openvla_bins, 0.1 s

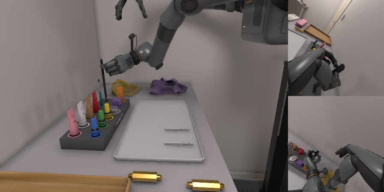R -54 -348 861, 4 95 31, -99 0 14, 96, tips 17 -13 122, 29 106 123, 6 107 125, -18 107 121. L -180 -122 852, -95 27 18, 5 -44 90, 6, tips 16 -29 108, 25 -58 109, 6 -45 66, -13 -41 59. Camera 1108, -4 -95 -31

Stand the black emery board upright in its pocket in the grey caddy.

128 128 128 128 128 128 255 128 128 128 128 128 128 128 128 128 128 128 128 129 131 129 129 127 129 7 128 128 128 128 128 128 128 128 128 128 128 128
